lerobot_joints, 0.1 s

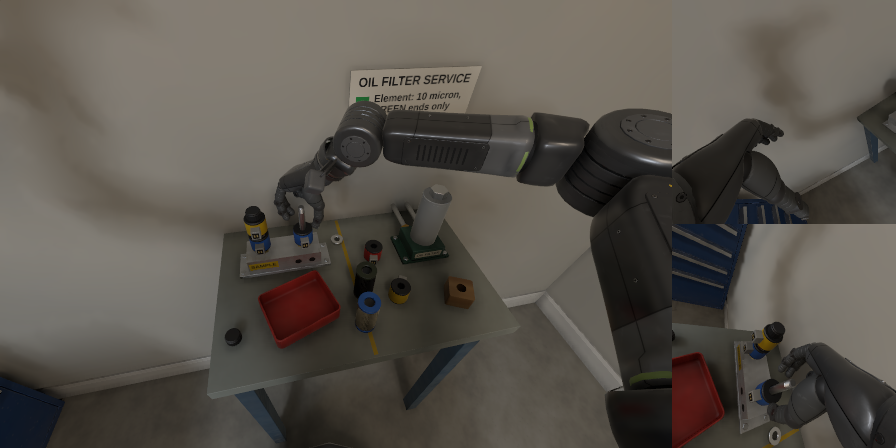R joints 109 34 -101 97 91 -49 14, 539 -45 929, 0 0 -100, 63 77 0, 48, tips 15 15 125, 24 78 125, 7 78 125, -10 40 66, -22 40 59. L joints 120 63 -64 94 85 -104 29, 468 369 1188, 0 0 -100, -100 0 0, 96, tips 15 12 123, 21 -106 124, 4 -106 125, -13 -107 122, -28 -104 102. Torso joints 217. Base. Head -12 38. Camera 136 -17 1306, 69 -17 -70, -21 -98 3
{"right_j1.pos": 108.8, "right_j2.pos": 34.2, "right_j3.pos": -100.5, "right_j4.pos": 96.7, "right_j5.pos": 91.3, "right_j6.pos": -49.1, "right_j7.pos": 13.9, "right_grip.pos": 50, "right_thumb_x.pos": 15.4, "right_thumb_y.pos": 15.2, "right_thumb_z.pos": 124.6, "right_index_x.pos": 24.3, "right_index_y.pos": 77.7, "right_index_z.pos": 125.3, "right_middle_x.pos": 6.6, "right_middle_y.pos": 77.9, "right_middle_z.pos": 125.3, "right_ring_x.pos": -10.0, "right_ring_y.pos": 40.4, "right_ring_z.pos": 65.7, "right_little_x.pos": -21.9, "right_little_y.pos": 39.8, "right_little_z.pos": 58.7, "left_j1.pos": 120.2, "left_j2.pos": 62.9, "left_j3.pos": -64.1, "left_j4.pos": 93.7, "left_j5.pos": 84.6, "left_j6.pos": -104.3, "left_j7.pos": 28.8, "left_grip.pos": 100, "left_thumb_x.pos": 15.1, "left_thumb_y.pos": 12.0, "left_thumb_z.pos": 123.1, "left_index_x.pos": 21.1, "left_index_y.pos": -105.7, "left_index_z.pos": 124.2, "left_middle_x.pos": 4.0, "left_middle_y.pos": -106.2, "left_middle_z.pos": 125.3, "left_ring_x.pos": -12.5, "left_ring_y.pos": -106.9, "left_ring_z.pos": 121.5, "left_little_x.pos": -28.1, "left_little_y.pos": -104.4, "left_little_z.pos": 102.2, "t1.pos": 217.0, "forward.pos": 0.0, "left.pos": 0.0, "turn_left.pos": 0.0, "pan.pos": -12.4, "tilt.pos": 38.0}

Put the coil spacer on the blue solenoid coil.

{"right_j1.pos": 112.0, "right_j2.pos": 34.7, "right_j3.pos": -98.9, "right_j4.pos": 95.0, "right_j5.pos": 96.2, "right_j6.pos": -52.4, "right_j7.pos": 10.9, "right_grip.pos": 50, "right_thumb_x.pos": 15.4, "right_thumb_y.pos": 15.4, "right_thumb_z.pos": 124.6, "right_index_x.pos": 24.2, "right_index_y.pos": 76.9, "right_index_z.pos": 125.3, "right_middle_x.pos": 6.5, "right_middle_y.pos": 77.2, "right_middle_z.pos": 125.3, "right_ring_x.pos": -10.0, "right_ring_y.pos": 40.4, "right_ring_z.pos": 65.3, "right_little_x.pos": -20.9, "right_little_y.pos": 38.8, "right_little_z.pos": 59.7, "left_j1.pos": 120.2, "left_j2.pos": 62.8, "left_j3.pos": -64.1, "left_j4.pos": 93.7, "left_j5.pos": 84.6, "left_j6.pos": -104.2, "left_j7.pos": 28.8, "left_grip.pos": 100, "left_thumb_x.pos": 15.1, "left_thumb_y.pos": 12.0, "left_thumb_z.pos": 123.1, "left_index_x.pos": 21.1, "left_index_y.pos": -105.7, "left_index_z.pos": 124.2, "left_middle_x.pos": 4.0, "left_middle_y.pos": -106.2, "left_middle_z.pos": 125.3, "left_ring_x.pos": -12.5, "left_ring_y.pos": -106.9, "left_ring_z.pos": 121.5, "left_little_x.pos": -28.1, "left_little_y.pos": -104.4, "left_little_z.pos": 102.2, "t1.pos": 217.0, "forward.pos": -0.2, "left.pos": -0.1, "turn_left.pos": 0.0, "pan.pos": -12.4, "tilt.pos": 38.0}
